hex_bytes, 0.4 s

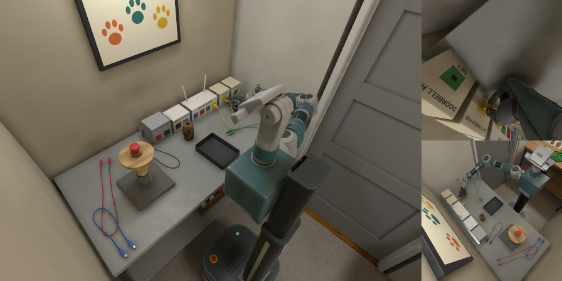R 131 915 1227, -94 1 33, -1 100 -6, 0, tips 13 38 124, 16 58 125, 7 45 62, -10 43 56, -22 42 51. Base. Camera 961, 2 73 69, 100 -2 0

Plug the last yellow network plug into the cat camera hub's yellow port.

8178077F382D7FF7F4FFF80C82A7CB80A7D07CD800800800800800800800800800800800800
